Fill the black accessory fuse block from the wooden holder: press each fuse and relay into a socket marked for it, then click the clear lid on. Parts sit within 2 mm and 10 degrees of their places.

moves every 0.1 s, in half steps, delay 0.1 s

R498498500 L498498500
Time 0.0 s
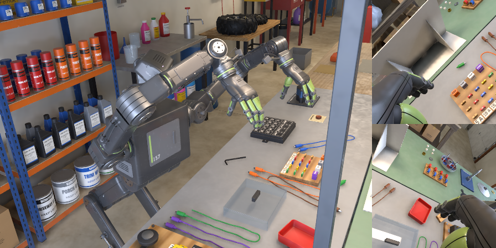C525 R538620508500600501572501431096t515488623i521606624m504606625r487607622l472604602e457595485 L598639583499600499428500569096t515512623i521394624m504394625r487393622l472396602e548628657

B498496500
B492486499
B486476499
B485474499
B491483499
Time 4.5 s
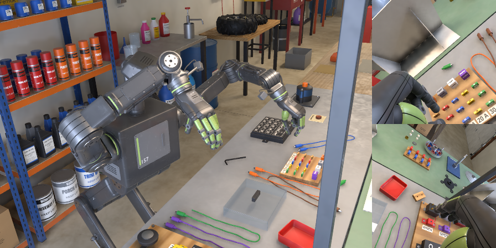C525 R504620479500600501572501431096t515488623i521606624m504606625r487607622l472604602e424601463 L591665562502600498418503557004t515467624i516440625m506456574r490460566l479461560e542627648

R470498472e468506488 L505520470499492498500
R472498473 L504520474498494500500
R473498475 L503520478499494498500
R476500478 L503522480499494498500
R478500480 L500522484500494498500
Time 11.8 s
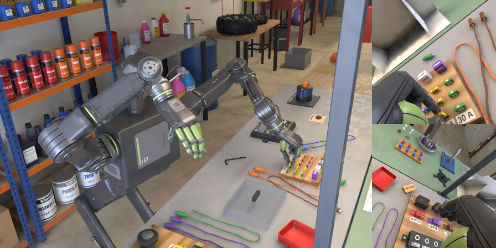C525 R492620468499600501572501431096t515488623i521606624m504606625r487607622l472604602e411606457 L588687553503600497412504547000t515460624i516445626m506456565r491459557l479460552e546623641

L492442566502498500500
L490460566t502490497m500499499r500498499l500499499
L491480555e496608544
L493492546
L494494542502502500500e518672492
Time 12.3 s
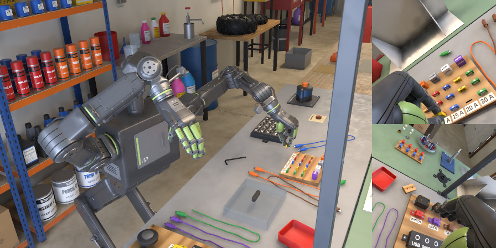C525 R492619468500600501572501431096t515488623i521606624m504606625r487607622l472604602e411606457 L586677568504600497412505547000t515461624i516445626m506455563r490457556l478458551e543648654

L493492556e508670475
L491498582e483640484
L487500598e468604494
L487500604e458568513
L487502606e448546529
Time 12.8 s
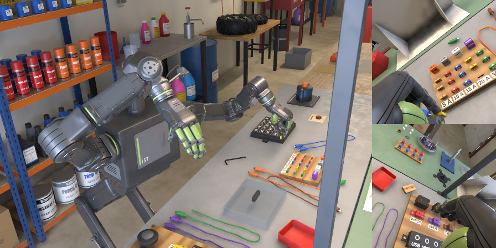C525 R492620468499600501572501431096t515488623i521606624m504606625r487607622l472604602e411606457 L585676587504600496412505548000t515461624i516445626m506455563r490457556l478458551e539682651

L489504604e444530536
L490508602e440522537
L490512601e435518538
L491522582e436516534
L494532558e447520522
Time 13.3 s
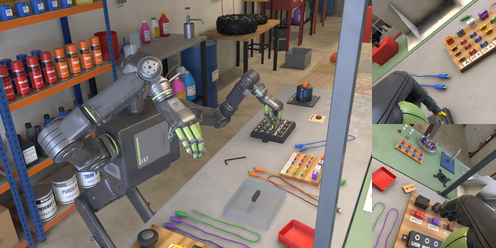C525 R492619468499600501572501431096t515488623i521606624m504606625r487607622l472604602e411606457 L582678615504600497412505547000t515461624i516445626m506455563r490457556l478458551e522689660

L496530532e465522508
L499522512e479516501
L500512500
hold
hold
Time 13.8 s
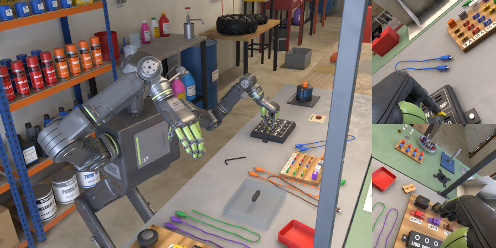C525 R492619468500600501572501431096t515488623i521606624m504606625r487607622l472604602e411606457 L582685621504600498412505547000t515461624i516445626m506455563r490457556l478458551e517692661

hold
hold
hold
L500498498
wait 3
L500502498499498496500
L502506499498496493500
L500508498
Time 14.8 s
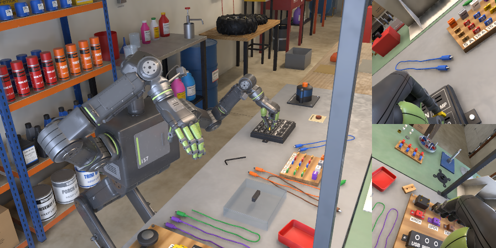C525 R492619468499600501572501431096t515488623i521606624m504606625r487607622l472604602e411606457 L582685621507600497411507546000t515461624i516445626m506455563r490457556l478458551e516694660

L500508500
L500506500
L499504498
L499504498
L498506500
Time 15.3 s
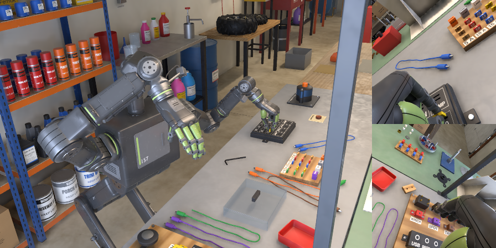C525 R492619468500600501572501431096t515488623i521606624m504606625r487607622l472604602e411606457 L582687621507600497411508545000t515461624i516445626m506455563r490457556l478458551e515695660

hold
hold
L500502498
hold
L500502498500498502500t502486495i502514495m500500501
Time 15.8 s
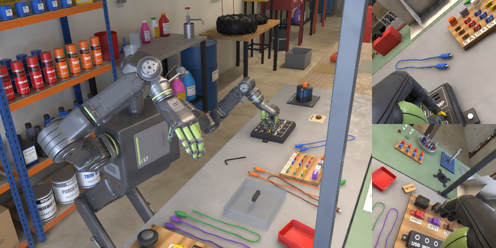C525 R492619468500600501572501431096t515488623i521606624m504606625r487607622l472604602e411606457 L582688621507600497411508545000t515460624i516445626m506455563r490457556l478458551e514696660

L498504500501498504500t504476489i505524489r500500501l500500501
L498506501504500507500t505466482i507533481
L498510501504500507500i507534480
L496512501502500507500
L496514501502500507500m500500499r500500499l501500499
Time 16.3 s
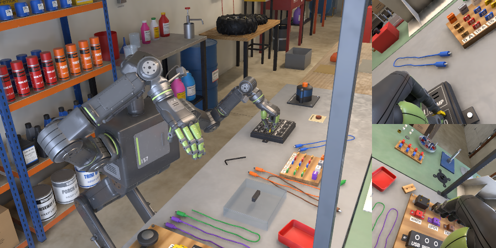C525 R492619468500600501572501431096t515488623i521606624m504606625r487607622l472604602e411605457 L582688621504600498411504545000t515458623i516445626m506455564r490457557l478458552e515694660

L498518501
L498520501
L495522503
hold
hold
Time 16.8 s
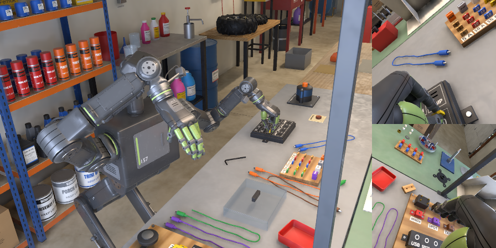C525 R492619468500600501572501431096t515488623i521606624m504606625r487607622l472604602e411606457 L582689621503600499411503545000t515457623i516444626m506455563r490457556l479458551e515694660

L498520501
hold
L498518501t503476489i505528486
L500512500501502502500t501492497i501510497
L500504498500502500500t500501500i500499500
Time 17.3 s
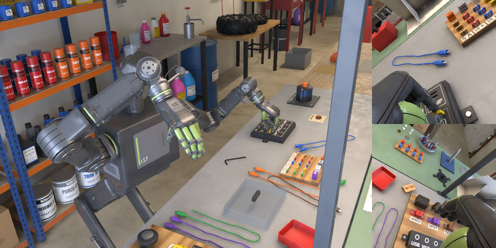C525 R492619468500600501572501431096t515488623i521606624m504606625r487607622l472604602e411606457 L582689621503600499411503545000t515458623i516444626m506455563r490457556l479458551e515694660

L500500498t500503500i500497500
L500498498500500500500t500505500i500496500
L500494498t500507500i499495499m500501505r500500503l500500503
L499492498t500508501i499497499m500501504r500501504l500501503
L499488498t500504501m500501507r500502507l501502506
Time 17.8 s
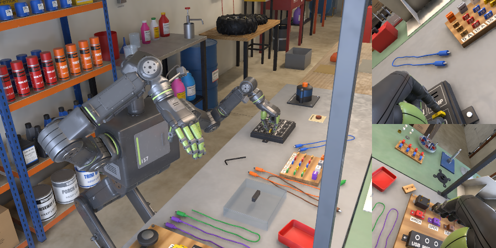C525 R492619468499600501572501431096t515488623i521606624m504606625r487607622l472604602e411606457 L583689621503600498411504545003t515466624i516439625m506456566r490458558l478459553e516694660

L499482496m500500504r500501504l500501503
L500466490m500499504r499499503
L503452480i500501500m500500502r500500502l500500502
L511452453m500500502r500500502
L520460427m500500502
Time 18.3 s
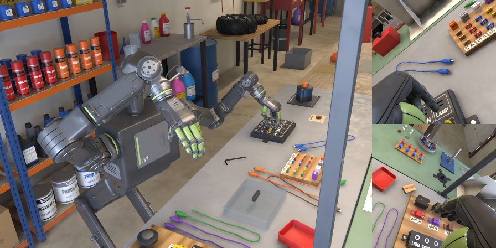C525 R492619468500600501572501431096t515488623i521606624m504606625r487607622l472604602e411606457 L584680616503600498411504545005t515467624i515439625m507456572r490459564l478460558e523687661

L523472411500500498500r500501501l500500501
L524482407499500498500m500500502r500501501l500500501
L522490407r500501501
L523496405
L525500405r500500501l501501501
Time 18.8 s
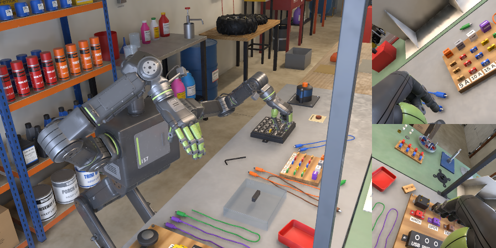C525 R492619468499600501572501431096t515488623i521606624m504606625r487607622l472604602e411606457 L590676591504600498411504546005t515467624i515439625m507456574r490460565l478460559e536670658

L525504405499502498500
L522514407
L520524414
L515534436
L509540461
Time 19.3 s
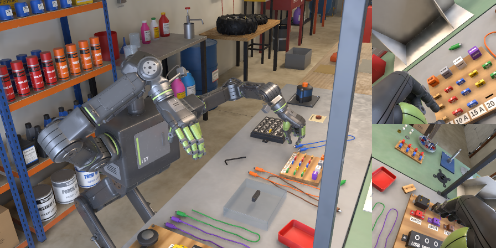C525 R492620468499600501572501431096t515488623i521606624m504606625r487607622l472604602e411606457 L596681569504600498412504546005t515467624i515439625m507456574r490460566l479461560e545648651

L504532482
L499520494
hold
L498500500
hold
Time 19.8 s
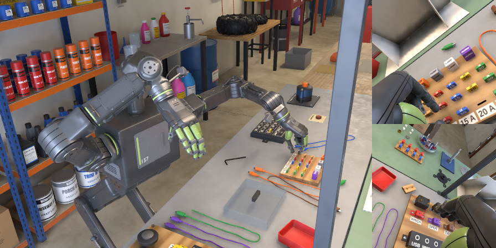C525 R492619468499600501572501431096t515488623i521606624m504606625r487607622l472604602e411605457 L597687566504600498412505546005t515467624i515439625m507456574r490460566l479461560e546647650

hold
hold
hold
L496496501
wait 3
L500504500500500502500
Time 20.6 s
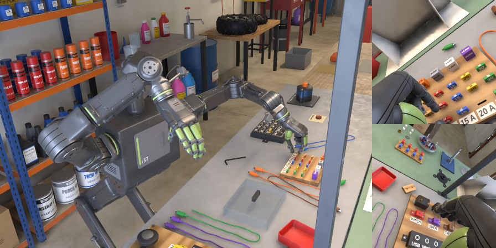C525 R492619468499600501572501431096t515488623i521606624m504606625r487607622l472604602e411606457 L597687567504600497412505546005t515467624i515439625m507456574r490460566l479461560e546648651

L500512500
L498518500500502502500
L498518500
L498516500
L498512500
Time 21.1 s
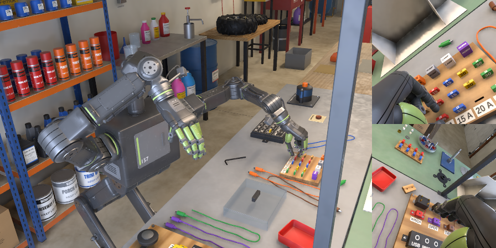C525 R492619468499600501572501431096t515488623i521606624m504606625r487607622l472604602e411606457 L597691567503600497412504547005t515467624i515439625m507456574r490460566l479461560e546649651

L498508500
hold
L498500500
Lt500495500i500504500
hold
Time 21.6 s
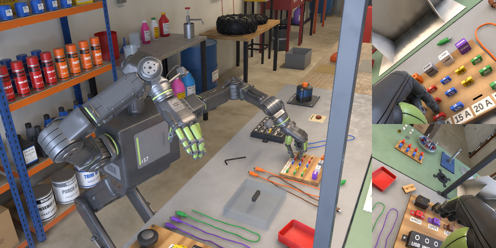C525 R492619468499600501572501431096t515488623i521606624m504606625r487607622l472604602e411606457 L597693567503600497412504547003t515466624i516440625m507456574r490460566l479461560e545649651

Lt500495500i500505500
Lt500495500i500505500
Lt500496500i500505500
Lt500499499i500502499
Lt501495497i501506497m500501499r500500499l500500499
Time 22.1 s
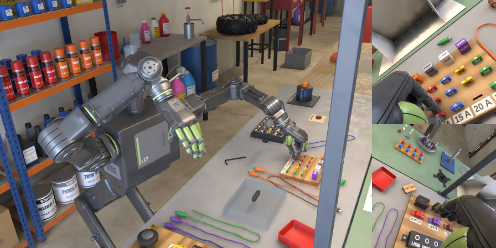C525 R492619468499600501572501431096t515488623i521606624m504606625r487607622l472604602e411606457 L597693567503600497412504547000t515462625i516445626m507456574r490460566l479461560e545649651

Lt502490496i502510496m500500497r500500497l500500497
Ll501500497
Lm500500497r500500497
Lm500500497r500500497l501499497
Lt501491497m500500497
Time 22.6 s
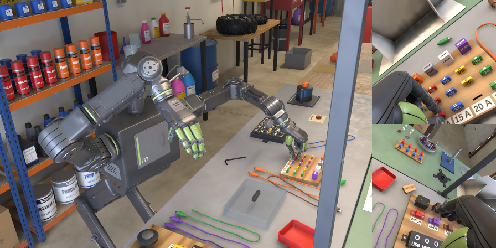C525 R492619468499600501572501431096t515488623i521606624m504606625r487607622l472604602e411606457 L597693567503600497412504547000t515461624i517446625m507456570r490460562l479461556e545649651

Lm500500497r500500497l500500498
L498496500m500500497r500500497l500500498
L498490500
L498480500m500500497r500499497l500499498
L497460505
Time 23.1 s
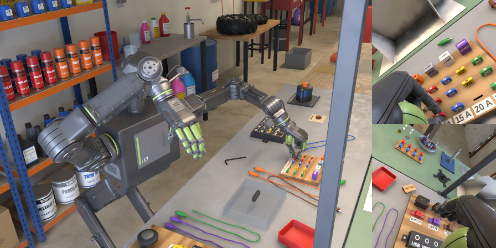C525 R492620468499600501572501431096t515488623i521606624m504606625r487607622l472604602e411606457 L597692567503600497412504547000t515461624i517446625m507456566r491460559l479460553e545649651

L494442517
L489436547m500499498r499499499l500499499
L484442574
L480460594e463582532
L479478604500500500500r500498499
